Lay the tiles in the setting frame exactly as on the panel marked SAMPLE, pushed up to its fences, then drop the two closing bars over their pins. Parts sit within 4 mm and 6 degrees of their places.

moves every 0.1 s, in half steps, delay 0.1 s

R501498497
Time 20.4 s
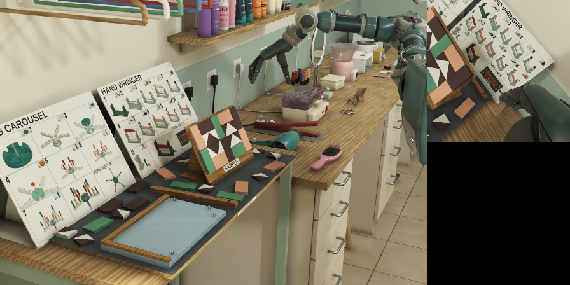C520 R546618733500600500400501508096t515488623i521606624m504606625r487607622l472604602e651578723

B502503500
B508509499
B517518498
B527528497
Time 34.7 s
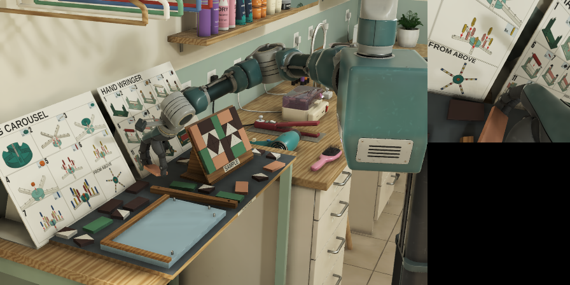C520 R459660643501600503440499580068t514504624i524587625m507586625r490542557l478541551e541590668

R498498379497480503500e457508469
R498500379498480501500e450512461
R499500381500480500500e448512457
R499498381500482500500e446512452
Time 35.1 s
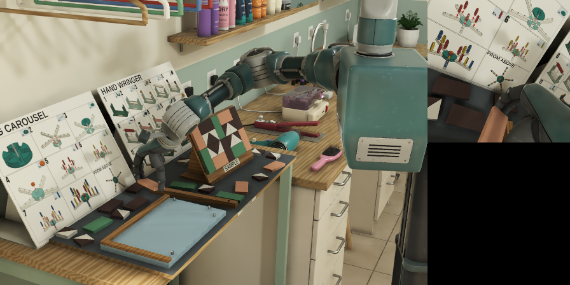C520 R458660619499600501429499571068t514503624i524587625m507586625r490543556l478542550e532592662

R499498381500482500500e446514445
R498498379500482500500e446516441
R497498380500482500500e447512436
R497498380500482500500e449512431
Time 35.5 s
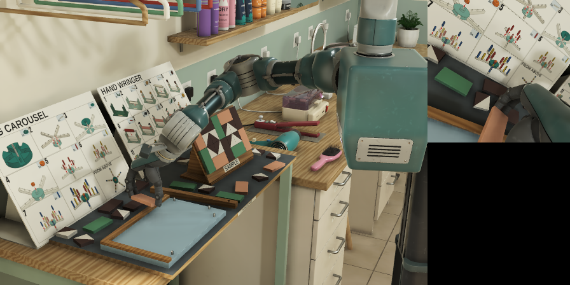C520 R457660595499600501421499561068t514503624i524587625m507586625r490543556l478542550e521594651

R499498381500480500500e452510428
R499500381500480500500e455510425
R497500388500482500500e462512426
R499508409500486500500e472512436
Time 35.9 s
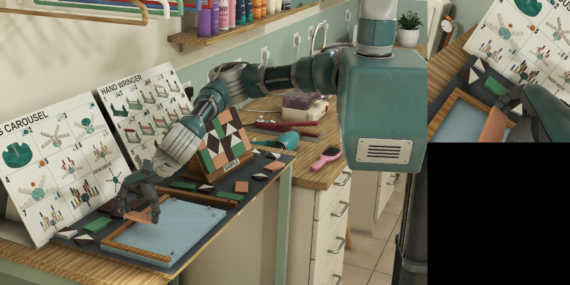C520 R456660571499600501413499550068t514503624i524587625m507586625r490543556l478542550e510596636

R500516436498490501500e483512453
R503514467
hold
hold
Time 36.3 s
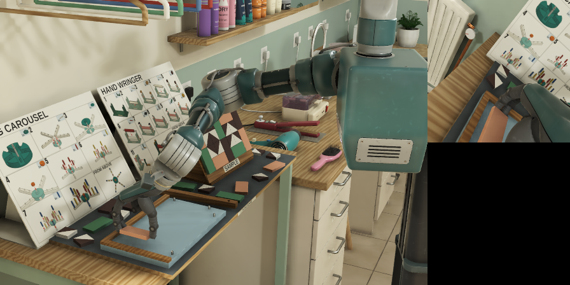C520 R455663559499600500410499545068t514503624i524587625m507586625r490543556l478542550e506599626

hold
R498508494
R495518493
R495524493
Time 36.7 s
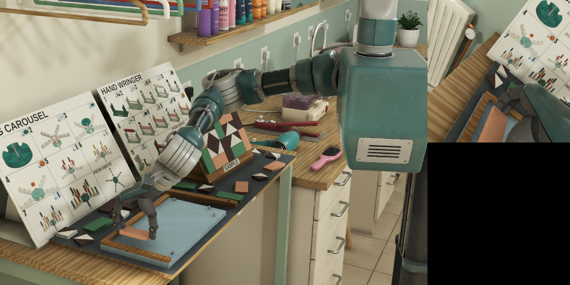C520 R455664559499600500411499545068t514503624i524587625m507586625r490543556l478542550e506599626

R499520496
R502514499
R502508499
R501502496
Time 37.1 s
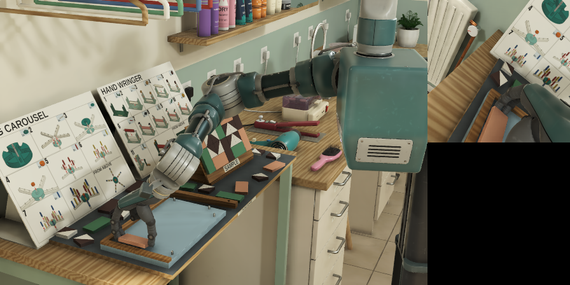C520 R455668559499600500410499545068t514503624i524587625m507586625r490543556l478542550e506601624

R498500490502500499500t499511500i500497500m500492499
R499498492t500504500i500499500m500497500
R501498497t500499500i500501500m500501500
Rt500499500i500502500m500501500
